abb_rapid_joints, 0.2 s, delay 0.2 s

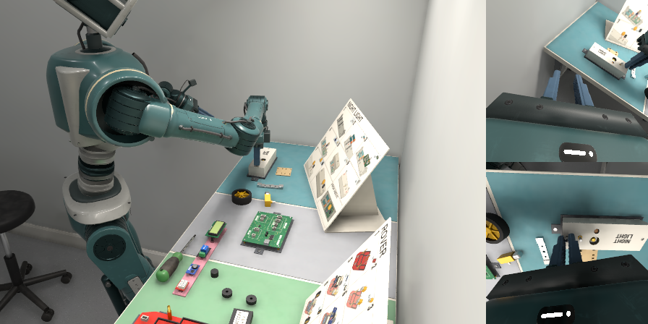R joints 66 3 -76 62 -117 89 -93, 515 17 63, 0 0 -100, 50 86 0, 8. L joints -14 55 1 126 -136 43 13, 457 295 139, 77 -29 -57, -34 -94 2, 27. Torso joints 483. Base. Camera -122 -1173 732, 39 80 -45, 90 -44 -1
T_ROB_R: MoveAbsJ [65.7,2.8,-75.8,62.4,-117.2,89.2,-93.2], vmax, fine, tool0;
T_ROB_R: g_MoveTo 7.7;
T_ROB_L: MoveAbsJ [-14.0,54.9,0.7,125.6,-135.8,43.2,12.7], vmax, fine, tool0;
T_ROB_L: g_MoveTo 27.2;
Set_torso [482.8];
Set_base [0.0,0.0,0.0];

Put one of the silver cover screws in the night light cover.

T_ROB_R: MoveAbsJ [65.4,2.6,-76.0,61.6,-117.4,88.6,-93.5], vmax, fine, tool0;
T_ROB_R: g_MoveTo 0.0;
T_ROB_L: MoveAbsJ [-14.0,54.9,0.7,125.5,-135.8,43.2,12.7], vmax, fine, tool0;
Set_base [0.0,0.1,0.0];
